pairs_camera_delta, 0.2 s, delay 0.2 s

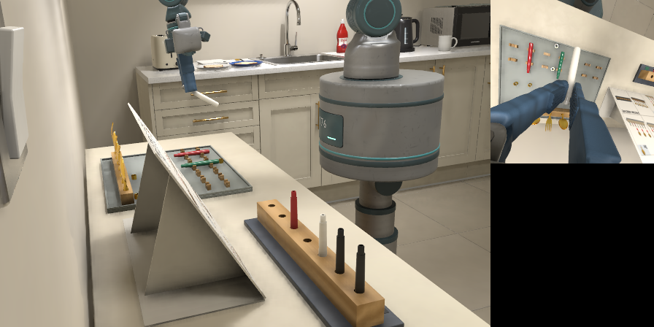R -150 -207 1332, 17 97 17, 26 12 -96, 9. Base. Camera 444, -4 -95 -30

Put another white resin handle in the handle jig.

position x=+43 y=+25 z=-87 rotation rx=-4.6 ry=-2.2 rz=+8.6 grip=-9 | base forward=+0 left=+0 turn_left=+0.0
